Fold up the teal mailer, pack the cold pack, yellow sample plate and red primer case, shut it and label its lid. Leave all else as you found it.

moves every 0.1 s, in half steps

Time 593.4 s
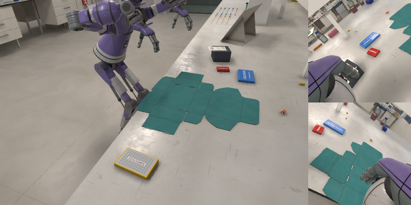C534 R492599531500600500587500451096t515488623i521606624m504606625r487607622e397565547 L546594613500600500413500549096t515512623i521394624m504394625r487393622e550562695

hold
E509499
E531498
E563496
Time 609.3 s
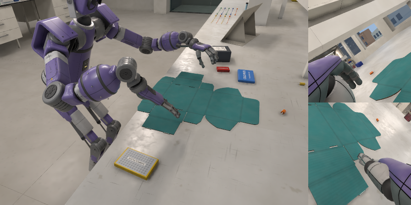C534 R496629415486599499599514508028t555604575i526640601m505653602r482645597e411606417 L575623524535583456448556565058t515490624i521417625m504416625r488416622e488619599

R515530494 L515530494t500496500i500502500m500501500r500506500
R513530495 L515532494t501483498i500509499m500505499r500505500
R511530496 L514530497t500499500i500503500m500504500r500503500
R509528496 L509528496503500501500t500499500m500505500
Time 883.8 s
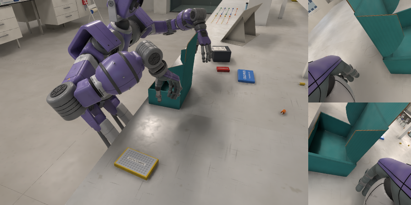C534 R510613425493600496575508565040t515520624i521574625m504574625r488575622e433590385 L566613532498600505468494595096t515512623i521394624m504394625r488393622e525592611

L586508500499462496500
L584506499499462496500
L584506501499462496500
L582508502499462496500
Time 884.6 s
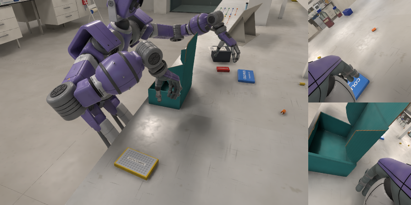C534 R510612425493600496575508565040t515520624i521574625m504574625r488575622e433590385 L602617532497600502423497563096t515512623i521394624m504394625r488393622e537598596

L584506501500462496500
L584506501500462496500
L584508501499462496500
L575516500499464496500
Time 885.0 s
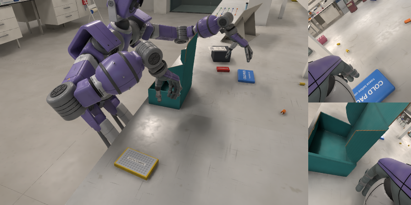C534 R510613425493600496575508565040t515520624i521574625m504574625r488575622e433590385 L620618532498600500408498540096t515512623i521394624m504394625r488393622e543598585

L558540501500472496500
L539560500500484496500
L520548501499492498500
hold
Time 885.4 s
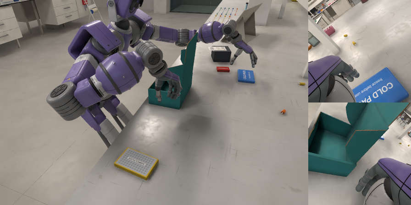C534 R510613425493600496575508565040t515520624i521574625m504574625r488575622e433590385 L627627532499600500404499530096t515512623i521394624m504394625r488393622e545601580

hold
hold
hold
hold
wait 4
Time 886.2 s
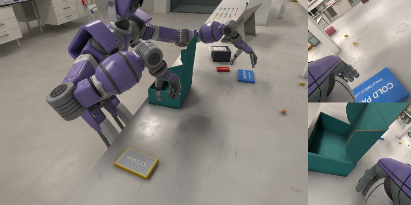C534 R510613425493600496575508565040t515520624i521574625m504574625r488575622e433590385 L627627532500600500404500530096t515512623i521394624m504394625r488393622e545601580

L523522482
L543542468
L538550470
L518546486e503506481
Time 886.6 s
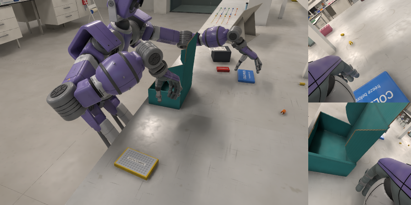C534 R510613425493600496575508565040t515520624i521574625m504574625r488575622e433590385 L633636527499600500405499530096t515512623i521394624m504394625r488393622e547602572

L505546496
L503538501
L500526500
hold
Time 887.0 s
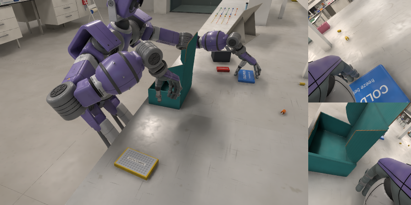C534 R510613425493600496575508565040t515520624i521574625m504574625r488575622e433590385 L634643527499600500404499530096t515512623i521394624m504394625r488393622e546605571

hold
hold
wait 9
Lt500489501i500508501m500506500r500505500
hold
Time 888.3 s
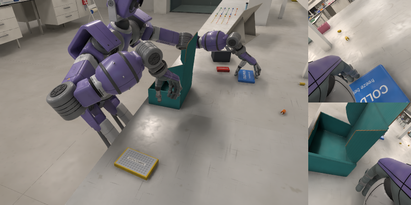C534 R510613425493600496575508565040t515520624i521574625m504574625r488575622e433590385 L633642527500600500404500530094t515507624i521399625m504397625r488396622e546605571

Lt500490501i500507500m500506500
Lt500498500i500503500m500506500r500504500
Lt500500501i500501501m500506501r500504500
Lt500496501i500504501m500501501r500505500
Lt500483501i500509501m500502500r500508500
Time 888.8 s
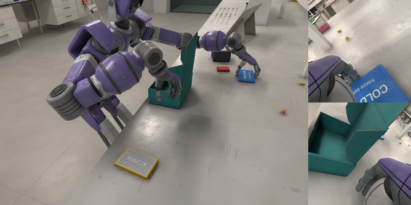C534 R510613425493600496575508565040t515520624i521574625m504574625r488575622e433590385 L634642527500600500404500530088t515504624i521402625m504401625r488402622e546605571

Lt501470500i500516501m500506500
Lt501461497i499521501m500510500r500505501
Lr500505501
Lr500506501
Lr500506501
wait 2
Lt500480500i500512501m500506500r500503500
Lt500498500i500501500m500501500r500501500
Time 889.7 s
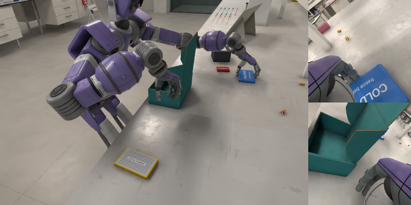C534 R510613425493600496575508565040t515520624i521574625m504574625r488575622e433590385 L633642527499600500404500530085t516501624i521402625m503401625r487402622e546605571

Lt500501500i500499500m500499500r500499500
Lt500502500i500499500m500499500r500499500
Lt500502500i500499500m500498500r500498500
Lt500502500i500498500m500497500r500497500
Lt500508499i500496500m500494500r500494500
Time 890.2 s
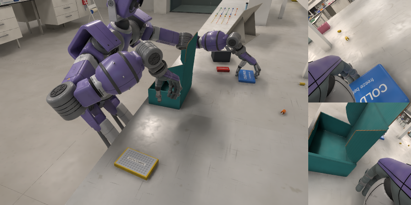C534 R510613425493600496575508565040t515520624i521574625m504574625r488575622e433590385 L634642527500600500404500530092t516505624i521399625m503398625r487398622e546605571

Lt499507499i500496500r500494500
Lm501497500r500497500
Lm501500500
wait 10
L500502500
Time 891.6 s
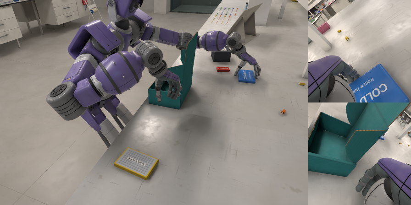C534 R510613425493600496575508565040t515520624i521574625m504574625r488575622e433590385 L634642527500600500404500530096t515512623i521395625m504395625r487394622e546605571

L500506500
L500508500
L500506500
L500506500
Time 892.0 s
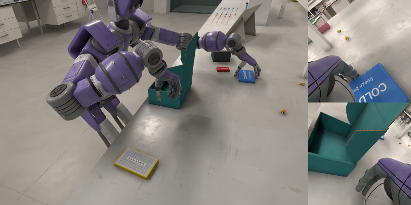C534 R510612425493600496575508565040t515520624i521574625m504574625r488575622e433590385 L634643527500600500404500530096t515512623i521395625m504395625r487394622e546605571

L500500500
hold
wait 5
Lt500496502i500503501m500502501r500501500
Lt500490501i500508501m500506500r500505500
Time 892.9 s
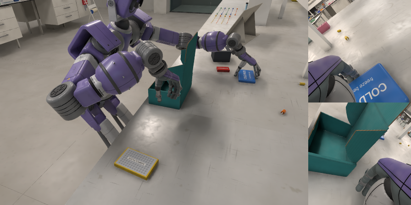C534 R510613425493600496575508565040t515520624i521574625m504574625r488575622e433590385 L634643527500600500404500530096t515511623i521396625m504395625r487394622e546605571

Lt500491501i500507501m500505500
Lt500495500i500502500m500505500r500505500
Lt500501501i500498500m500506500r500505500
Lr500505500
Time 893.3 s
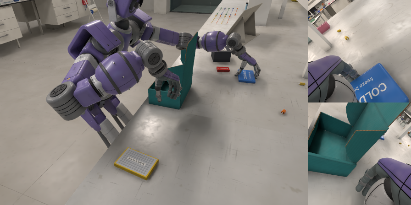C534 R510613425493600496575508565040t515520624i521574625m504574625r488575622e433590385 L633643527500600500404500530093t515508623i521399625m504400625r487400621e546605571

Lt500499501i500502500m500501500r500501500
Lt500486503i500510502m500502501r500502500
Lt501473503i500516502m500506500r500504501
Lt501466502i500519502m500510500r500505501
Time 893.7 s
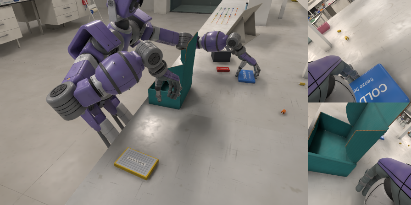C534 R510612425493600496575508565040t515520624i521574625m504574625r488575622e433590385 L633643527500600500404500530087t515504625i521402626m504402625r487402622e546605571

Lt501469502r501506501
Lt501468501i499519501m500511500
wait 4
L500474500
L498444501
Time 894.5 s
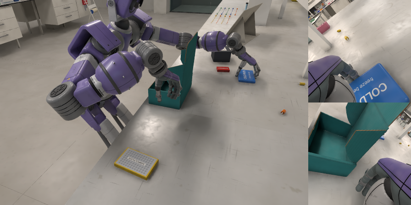C534 R510613425493600496575508565040t515520624i521574625m504574625r488575622e433590385 L633642527499600500405499530085t516503625i520403626m504403625r488403622e546604571

L496412501
L489396504500502500500t499469501i500519502r500505500
L478390504500504500500
L467404502500508500500
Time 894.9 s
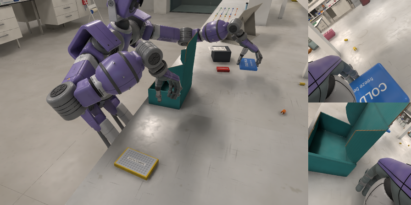C534 R510613425493600496575508565040t515520624i521574625m504574625r488575622e433590385 L631622528500600500405500531085t516503625i521403626m504403625r487403622e548597573

L448432503503518501500
L430462502503532501500
L417482503501538504500e475504557
L413488502501538504500
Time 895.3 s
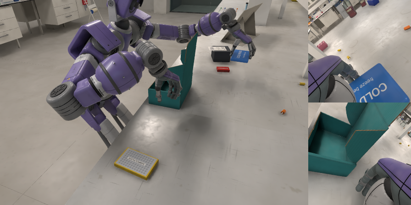C534 R510613425493600496575508565040t515520624i521574625m504574625r488575622e433590385 L617612528500600501413499549085t516503625i521403626m504403625r487403622e545596582

L408490502503540503500
L410492501501540504500t498469500r501506501
L408490502501540504500
L411490503501538504500
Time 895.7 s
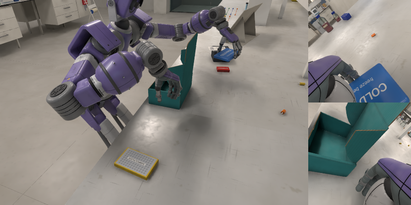C534 R510613425493600496575508565040t515520624i521574625m504574625r488575622e433590385 L598609529499600503430497571085t515503625i521403626m504403625r487403622e539597593

L408490502501538504500
L408490502501538504500
L410490501501538504500
L410492501501538504500
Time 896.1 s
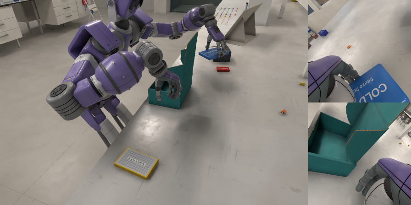C534 R510613425493600496575508565040t515520624i521574625m504574625r488575622e433590385 L579607530499600505452495588085t514503625i521403626m504403625r488403622e533596601

L408490502501540504500e476486531
L410490501501540504500e479484528
L410490501501540504500
L416490501501536504500
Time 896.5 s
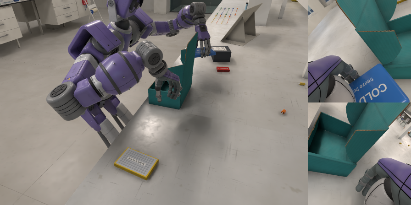C534 R510613425493600496575508565040t515520624i521574625m504574625r488575622e433590385 L560605530500600507479493598085t514503625i521403626m504403625r488403622e528593607

L447492502501522502500
L478498500
Lt500469501r500505500
hold
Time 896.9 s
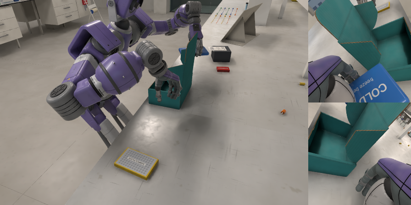C534 R510613425493600496575508565040t515520624i521574625m504574625r488575622e433590385 L553605530500600507489493599085t514503625i521403626m504403625r488403622e527592609

hold
hold
B497500500
B487500500
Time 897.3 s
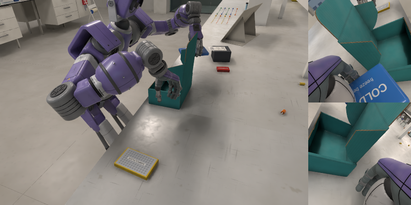C534 R510613425493600496575508565040t515520624i521574625m504574625r488575622e433590385 L552605530500600507489493599085t514503625i521403626m504403625r487403621e527592609

B474500500
B460500500
B449499500
Lt501470501r500506501 B442499500
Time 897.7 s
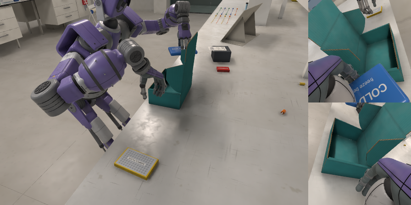C534 R492613432493600496575508565040t515520624i521574625m504574625r488575622e418590390 L535605537500600507489493599085t514503625i521403626m504403625r487403621e512592614

B439499500
B439500500
B443500500
B449500499
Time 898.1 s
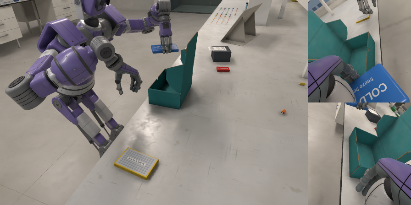C534 R468612441493600496575508565040t515520624i521574625m504574625r488575622e394590400 L511605546500600507489493599085t515503625i521403626m504403625r487403622e488592624

B457499499
B471499500
B484500500
hold
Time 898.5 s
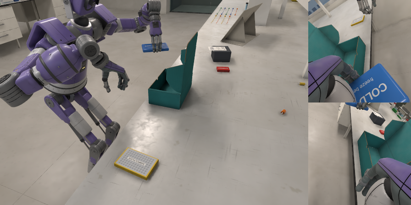C534 R457612445493600496575508565040t515520624i521574625m504574625r488575622e381590405 L500604550500600507489493599085t515503625i521403626m504403625r487403622e475592629

hold
hold
hold
hold
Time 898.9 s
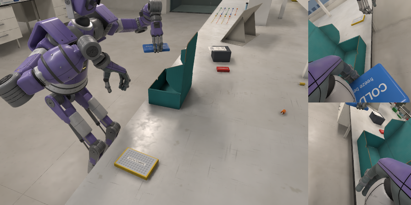C534 R458613445493600496575508565040t515520624i521574625m504574625r488575622e381590405 L501605550500600507489493599085t515503625i521403626m504403625r487403622e476592628

hold
hold
hold
hold
L507500469499486498500
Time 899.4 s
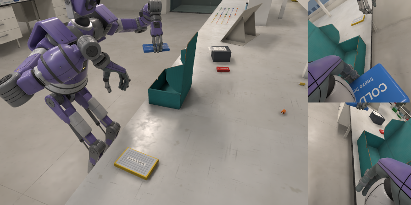C534 R458612445493600496575508565040t515520624i521574625m504574625r488575622e381590405 L501605549500600507488493599085t515503625i521403626m504403625r487404622e475592629

L514500438497470499500
L517500424497464499500
L515500425497464499500t499470501m501510500r500505500
L515500425497464499500
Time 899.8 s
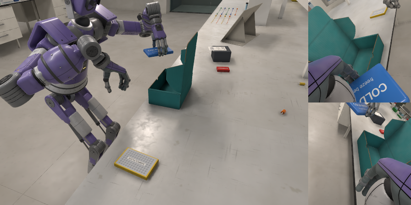C534 R458613445493600496575508565040t515520624i521574625m504574625r488575622e381590405 L505605534498600505463494593085t515503625i521403626m504403625r487404622e485596617

L515500425497464497500
L517500424497464497500
L516502427497464497500
L516502427499464498500
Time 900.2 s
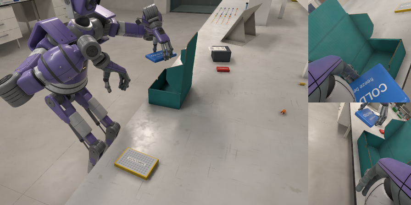C534 R458613445493600496575508565040t515520624i521574625m504574625r488575622e381590405 L508606518499600503439496579085t515503625i521403626m505403625r487403622e494597601

L515500425499464498500
L515500425497464497500
L515500425497464497500e520482421
L515502425497464497500e518470426
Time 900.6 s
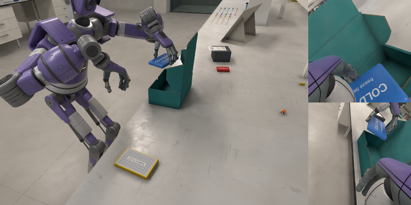C534 R458613445493600496575508565040t515520624i521574625m504574625r488575622e381590405 L512606501499600502420498560085t515503625i521403626m505403625r487403622e499596583

L516502427497464497500e513462430
L518504432497464499500e509462430
L521510438497466499500e505464438
L527534453499480498500e501482465
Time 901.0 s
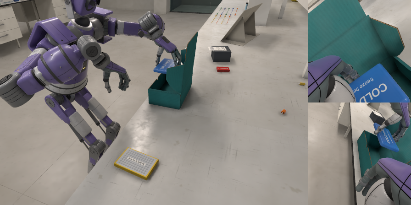C534 R458613445493600496575508565040t515520624i521574625m504574625r488575622e381590405 L516608487499600500408499538085t515503625i521403626m505403625r487403622e501588568

L534548465499492498500e499504481
L524536484e498512494
L509516496
hold
